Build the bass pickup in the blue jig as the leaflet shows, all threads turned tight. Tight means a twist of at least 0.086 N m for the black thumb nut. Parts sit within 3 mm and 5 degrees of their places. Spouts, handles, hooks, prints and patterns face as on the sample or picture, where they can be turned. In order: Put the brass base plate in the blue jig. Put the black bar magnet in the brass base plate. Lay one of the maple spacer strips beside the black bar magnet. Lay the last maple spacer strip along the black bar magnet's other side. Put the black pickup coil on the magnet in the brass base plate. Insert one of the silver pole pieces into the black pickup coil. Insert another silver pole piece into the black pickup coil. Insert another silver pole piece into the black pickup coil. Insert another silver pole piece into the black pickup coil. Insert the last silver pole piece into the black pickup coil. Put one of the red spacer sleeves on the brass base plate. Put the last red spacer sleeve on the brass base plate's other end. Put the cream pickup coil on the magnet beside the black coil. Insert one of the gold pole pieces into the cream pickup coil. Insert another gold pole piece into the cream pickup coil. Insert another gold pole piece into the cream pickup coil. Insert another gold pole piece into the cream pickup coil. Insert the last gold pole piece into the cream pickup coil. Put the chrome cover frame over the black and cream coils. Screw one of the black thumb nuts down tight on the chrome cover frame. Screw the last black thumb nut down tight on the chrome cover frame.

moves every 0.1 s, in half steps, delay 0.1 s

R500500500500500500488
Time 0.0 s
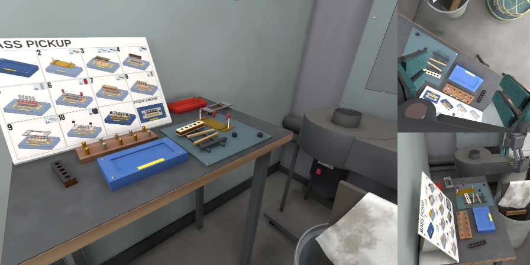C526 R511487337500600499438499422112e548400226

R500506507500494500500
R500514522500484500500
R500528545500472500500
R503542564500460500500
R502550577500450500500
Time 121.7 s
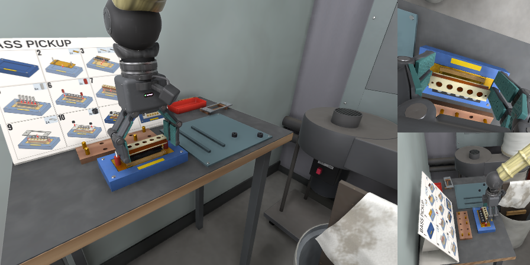C526 R474553344500600500420500440097e531419268

R499508498
R502508499
R500508500
R500508500
R500510500
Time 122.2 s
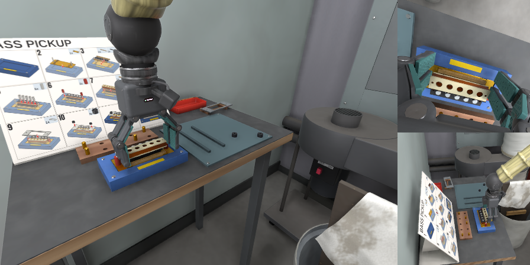C526 R474556344500600500420500440097e530420269

R500508500
R500508500
R500508500
R500506500
R500504500
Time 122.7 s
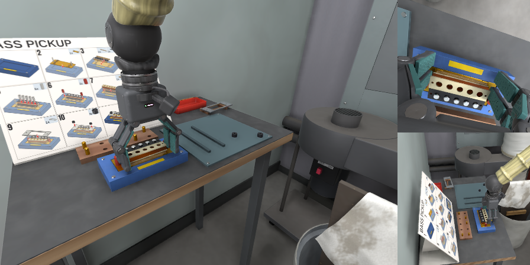C526 R474558344500600500420500440097e529422270

hold
hold
R500500500500500500500
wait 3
R500500500500500500510
R500500500500500500506
hold
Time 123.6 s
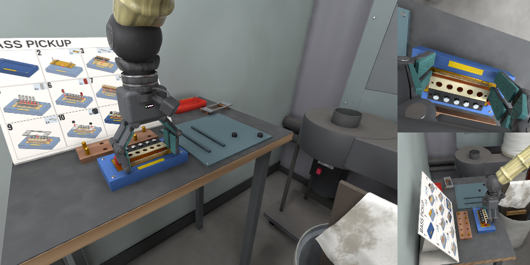C526 R474558344499600500420499440098e529421270

hold
R499492498
R501476497499500498500
R492460503
R468446513
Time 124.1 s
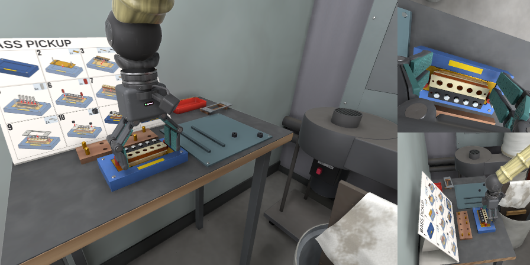C526 R474556344500600500420500440103e530421269

R442450525
R420470534
R407490540502500499460
R403500541500500500460
R403500541501500502460
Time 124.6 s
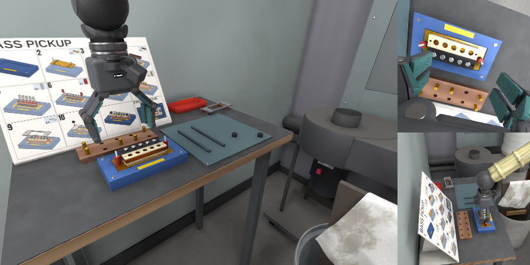C526 R458546351500600500420500440103e523426271

R404502542501500502460
R405506541501500502460
R407514540501500502471
R423524532
R455534519
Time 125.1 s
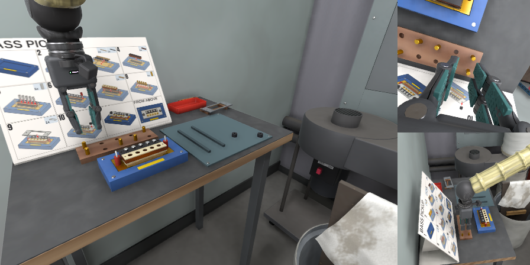C526 R432547363501600500420500440023e510447281

R484534508
hold
R499504498
hold
hold
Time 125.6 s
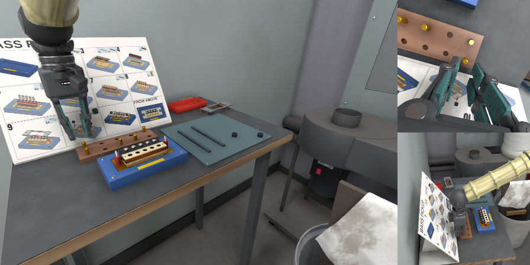C526 R426553366500600500420500441024e506455285

R503508501500500500493
R504518502
R501524502
R500522500
R500514500
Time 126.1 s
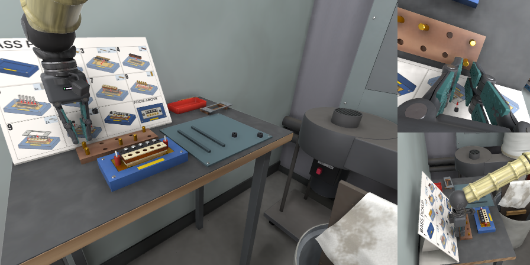C526 R426557366500600500420500440017e506456285

hold
hold
R501500497500500500483
hold
hold
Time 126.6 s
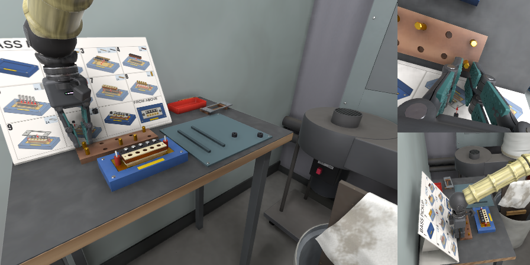C526 R426559366500600500420500441012e505457286

hold
R500496500
R500482500
R503464498e502484489
R521444489
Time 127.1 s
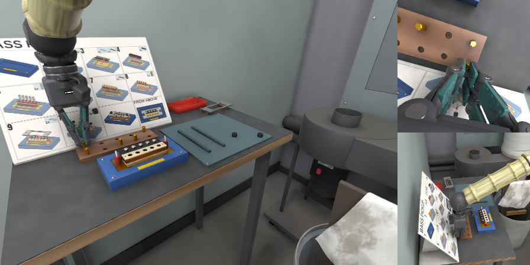C526 R426557366500600500420500440008e506456285

R542436476
R566448465
R579472457
R584490453
R586498452
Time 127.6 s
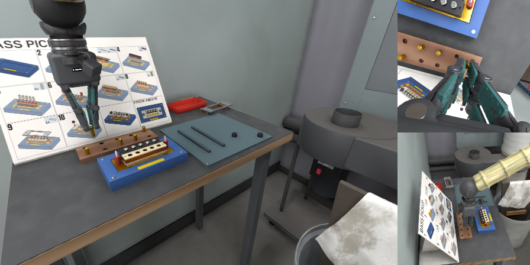C526 R439545359499600501420500440008e514438276

R586502452
R579506457
R556512469
R533516481
R513512491
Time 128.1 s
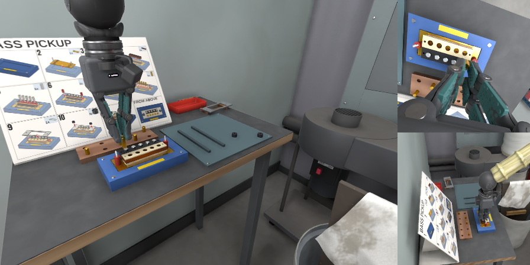C526 R460546347499600500420500440008e525423268

R503504498
hold
hold
hold
R498502501
R499504503
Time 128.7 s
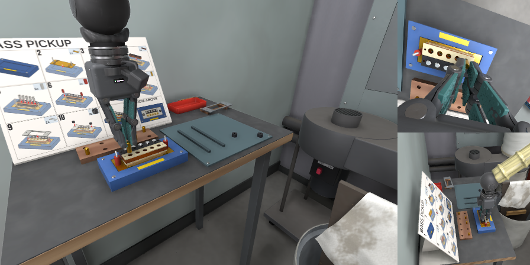C526 R462548346500600500420500440008e526423268

R499506503
R500506500
R501506497
R501506497
R500506500
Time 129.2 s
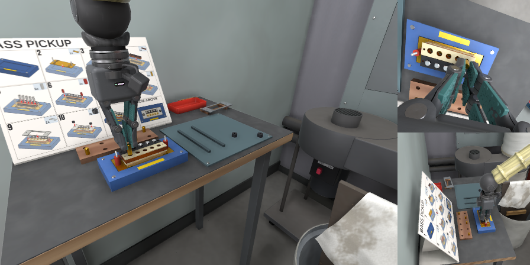C526 R462549346500600500420500440008e525424268

R500508500
R500510500
R500510500
hold
hold
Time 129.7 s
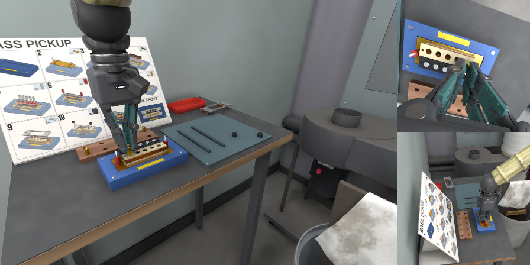C526 R462551346500600500420500440008e525424269

R500500500
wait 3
R500500500500500500510
R500500500500500500506
hold
hold
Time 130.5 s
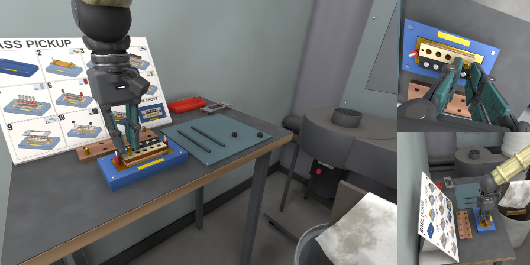C526 R462551346500600500420500440018e525424269

hold
R500492500504500502500
R501484497508500505500
R501484497
R501492497
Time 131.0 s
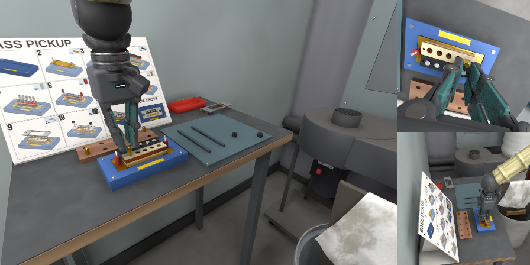C526 R462549346498600503420500440014e526423267

hold
R500500500500500500486
hold
hold
hold
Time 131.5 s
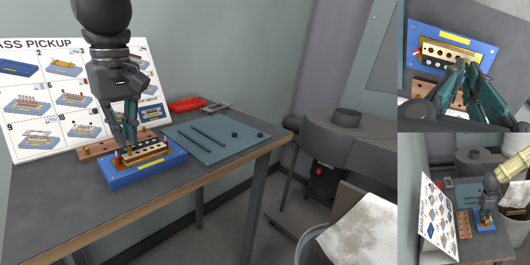C526 R462548346498600503420500440000e526422266

R500504500
R500510500
R500518500
R500520500
R500522500
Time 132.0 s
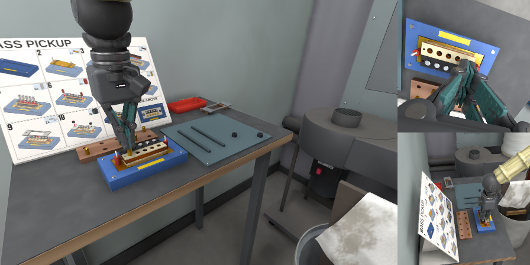C526 R462549346498600503420500440000e526423267

R500524500
R500524500
R500522500
R498522501
R498526501
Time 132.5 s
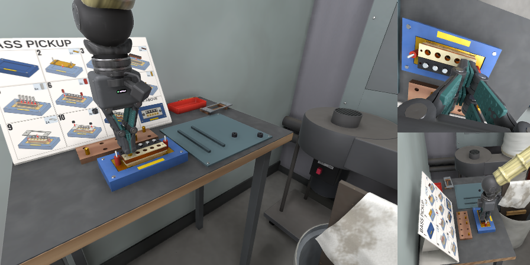C526 R462552346498600503420500440000e525424268

R498528501
hold
hold
R500500500
R494482502
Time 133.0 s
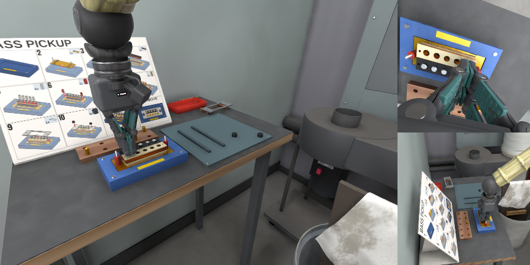C526 R462553346498600503420500440000e525424269

R465466513
R435460525499500498500
R414478533496500498500
R405498537496500498524
R407512536
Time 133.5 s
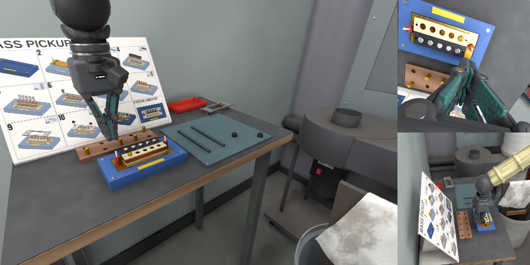C526 R450546351499600502420500440000e520429271

R413520532499500498500
R441530523
R471536511498500501500
R492522503
hold
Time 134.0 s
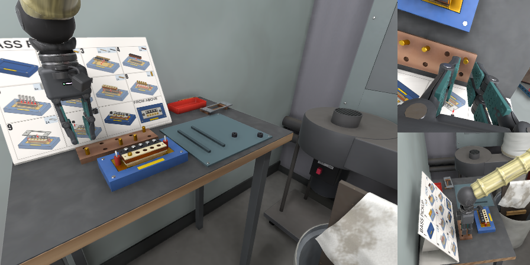C526 R432553359501600500420500440024e509446279

hold
hold
hold
R503510501500500500497
R503520501
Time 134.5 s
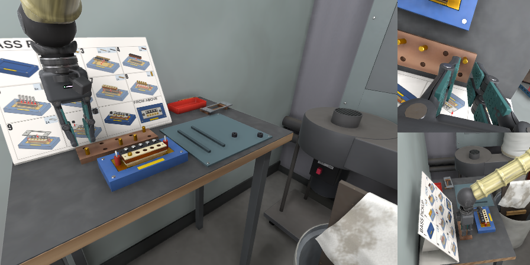C526 R431553359500600500420500440024e509447280

R501526502
R501522502
R500512500
hold
R500500500
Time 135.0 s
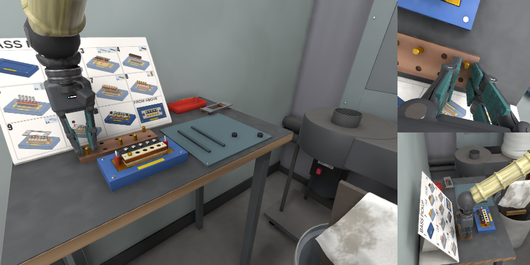C526 R432559359500600500420500440021e508449281

R500500500500500500479
hold
hold
hold
R502496499
R502480499
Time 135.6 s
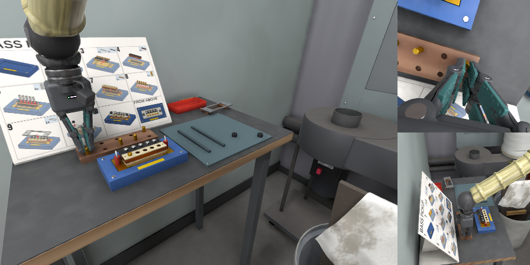C526 R432559359500600500420500440008e508449281

R505458497
R530440491
R557436482e535434466
R582454476e545426462
R596478472e553428468
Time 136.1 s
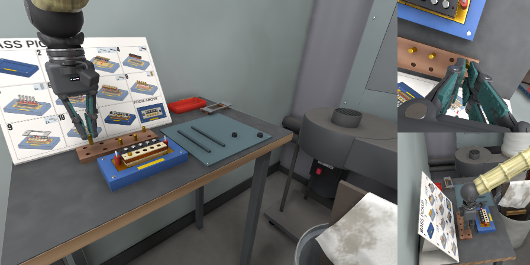C526 R438548357500600500420500440008e513439276

R602496470e555436474
R598504471e550446478
R573512477e535466487
R544516486e517484494
R518514495501500497500e505496497
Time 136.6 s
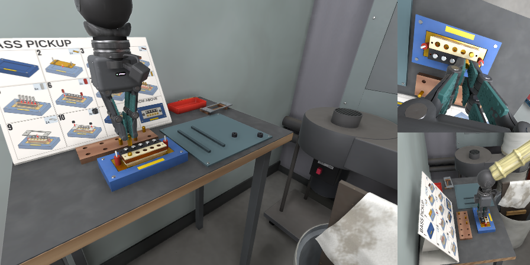C526 R463546349499600500420499440008e527423270

hold
hold
hold
hold
R500502500
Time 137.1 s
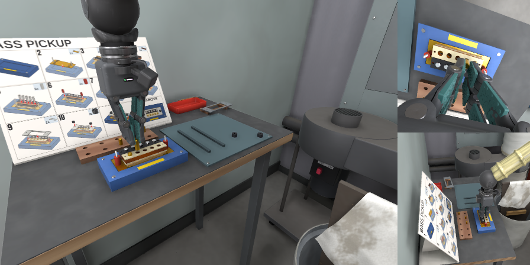C526 R465548349500600500420500440008e528423269

R499504498
R499506498
R500508500
R500510500
R500510500
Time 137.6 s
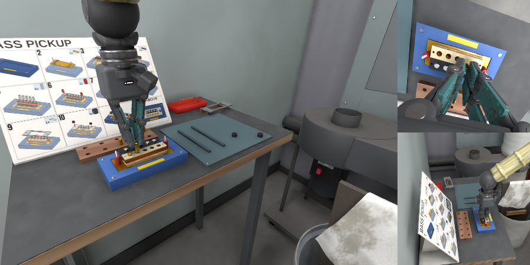C526 R465549349500600500420500440008e527423270

R500510500
R502510499
hold
hold
R500500500
hold
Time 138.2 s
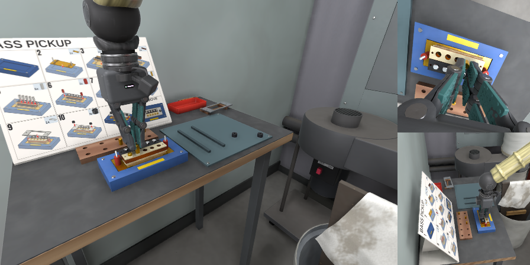C526 R465551349500600500420500440008e527424271

hold
hold
R500500500500500500510
R500500500500500500506
hold
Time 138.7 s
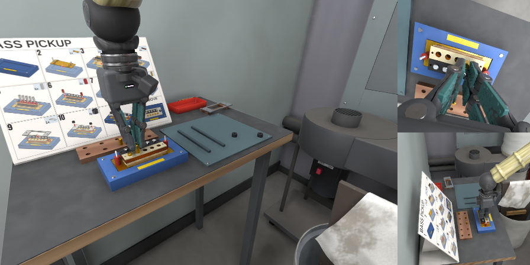C526 R465551349500600500420500440013e527424271

hold
hold
R501492497504500502500
R501482497506500506500
R501482497506500506500
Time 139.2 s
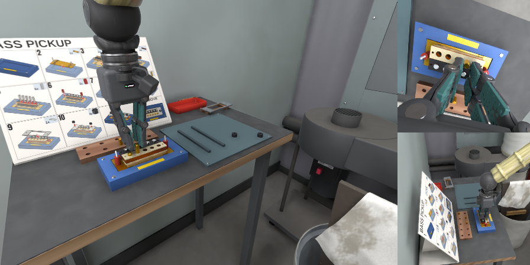C526 R465550349499600502420500440014e527423270

hold
hold
R500502500500500500486
hold
hold
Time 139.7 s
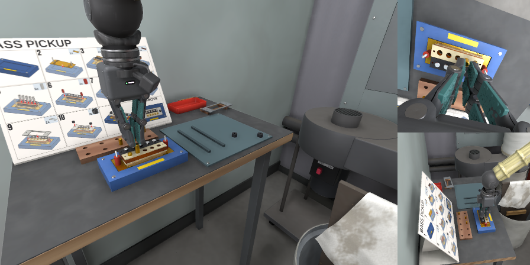C526 R465548348497600504420500440000e529421268

hold
hold
R500504500
R500512500
R500518500
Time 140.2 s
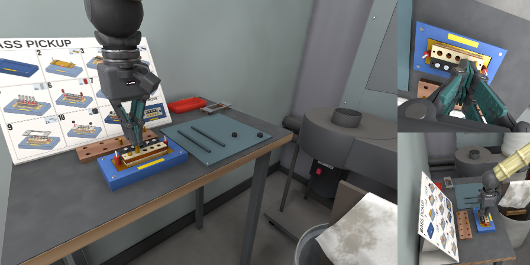C526 R465549348497600504420500440000e528421268

R499522498
R499524498
R500524500
R500522500
R500520500
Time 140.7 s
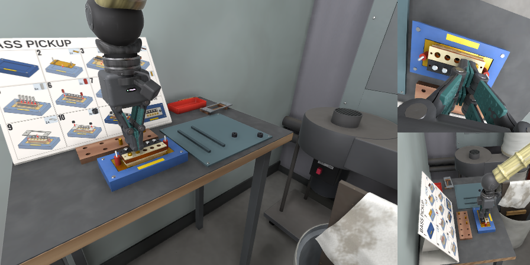C526 R465552348497600503420500440000e527423270

R500524500
R500524500
hold
hold
R500504500
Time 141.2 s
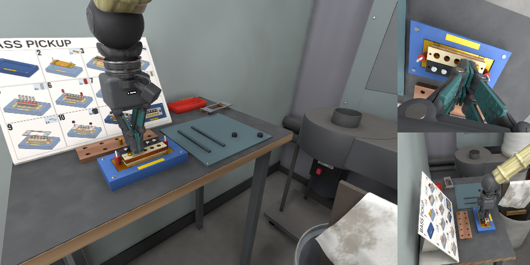C526 R465553348497600503420500440000e527423270

R496490505
R477478524499500498500
R459472547498500497524
R447486562
R443498567497500499500
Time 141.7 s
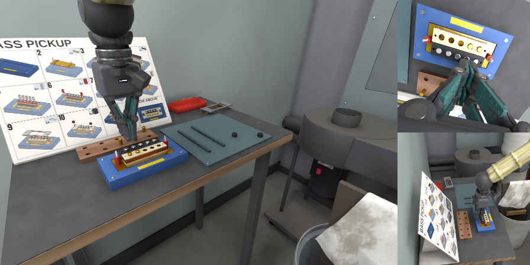C526 R459549356499600502420501440006e525426273

R445504566496500498500
R451510560
R467520538500500500500
R485524514
R497516502
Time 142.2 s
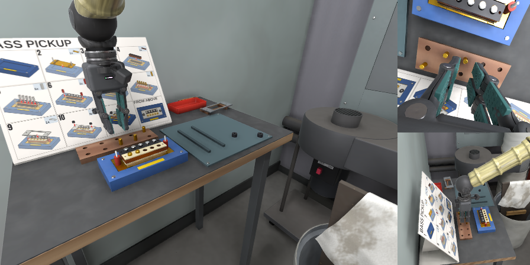C526 R448552371501600500420500440024e518442286

hold
hold
hold
R502510499500500500497
R503520501
R503526501
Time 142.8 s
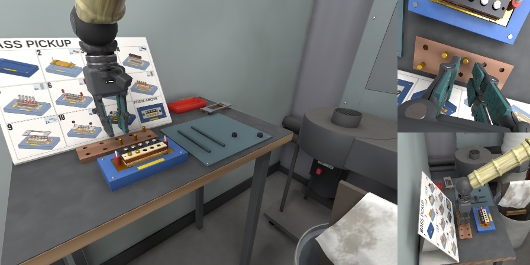C526 R448554371500600500420500440023e517443287

R500522500
R499512498
hold
R500500500
R500500500500500500479
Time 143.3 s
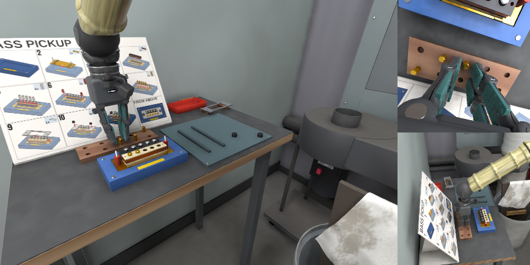C526 R448559371500600500420500440021e516445288

hold
hold
hold
R500496500
R502482499
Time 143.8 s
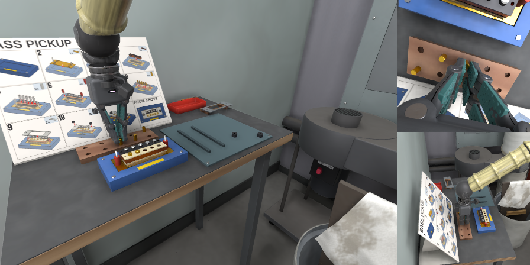C526 R448559371500600500420500440008e516445288

R505464497
R516444485
R529436472
R548450453e530436455
R564474440e534434450
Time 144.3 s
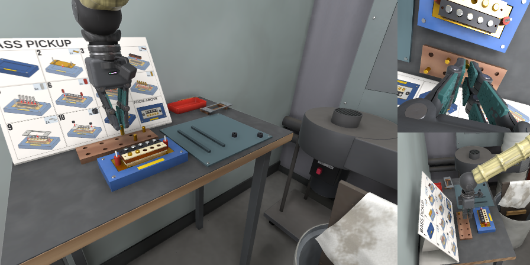C526 R453547366500600501420500440008e520437283

R569492437e536440453
R564502440
R546512457
R526516474
R511512488
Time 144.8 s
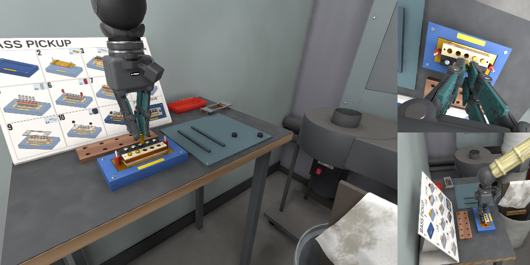C526 R468546352500600501420500440008e529422272

hold
hold
R500500500
hold
R500502500
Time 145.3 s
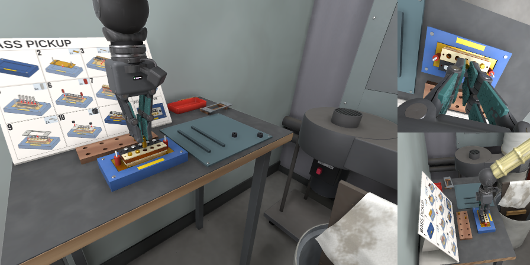C526 R469547351500600500420500440008e530422271

R500504500
R500506500
R500508500
R499508498
R499506498
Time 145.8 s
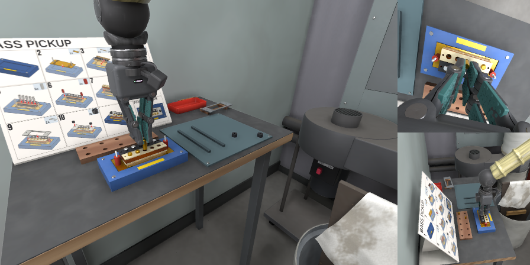C526 R469549351500600500420500440008e529422272

R500506500
R500508500
R500508500
R500508500
hold
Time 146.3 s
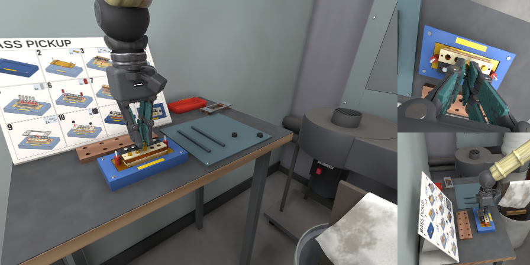C526 R469551351500600500420500440008e529423272

hold
hold
R500500500
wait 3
R500500500500500500510
R500500500500500500506
hold
hold
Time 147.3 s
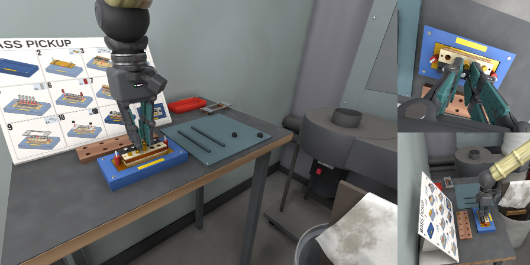C526 R469551351500600500420500440014e529423273

R499496498501500502500
R501486497505500504500
R502482499508500505500
R501488497
hold
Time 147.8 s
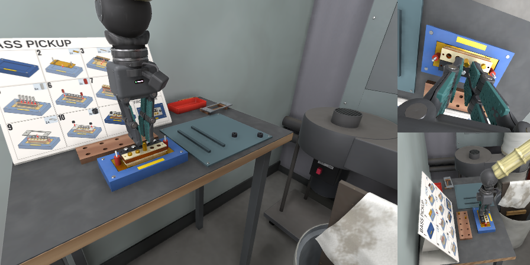C526 R469548351498600504420500440014e530421270

hold
R500498500500500500486
hold
hold
hold
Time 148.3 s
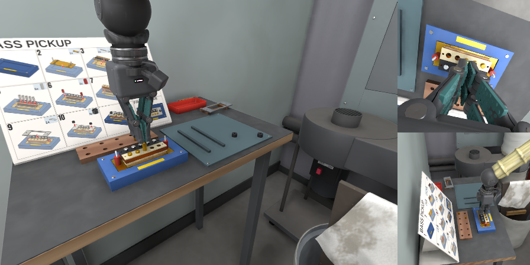C526 R469548351498600504420500440000e530421270

R500504500
R502510499
R500516500
R500518500
R500524500
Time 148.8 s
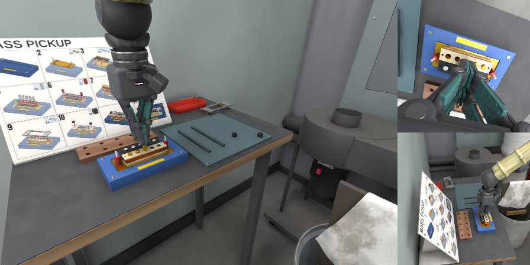C526 R469550351498600504420500440000e530421271

R500524500
R500522500
R500520500
R500522500
R500522500
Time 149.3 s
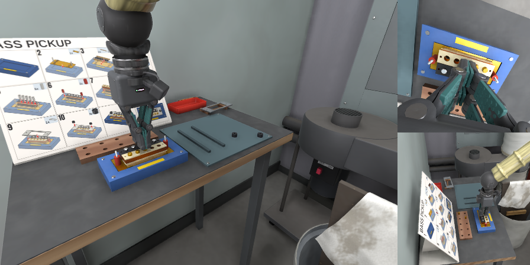C526 R469553351498600503420500440000e529423272

R500520500
hold
hold
R500504500
R496490505
R485476529500500500500
